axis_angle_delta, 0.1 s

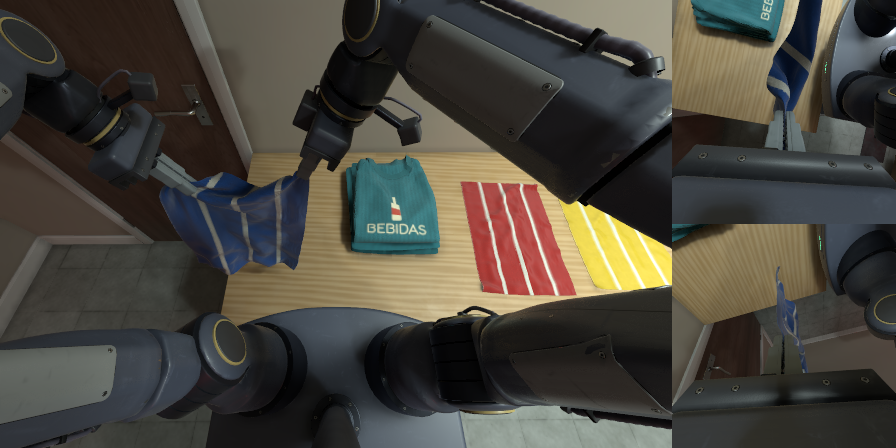R 321 47 1265, 0 43 -90, -98 16 8, 1. L 320 247 1226, 0 -39 -92, -99 -11 5, 3. Base. Head 0 60. Camera 38 1 1591, 50 0 -87, 0 -100 0

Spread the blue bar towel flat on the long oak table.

right position: 0.0 0.0 0.0; gripper: 0.0
left position: 0.0 0.0 0.0; rotation: 0.11 -0.42 -0.90 0.1; gripper: 0.0
head: 0.1 0.0
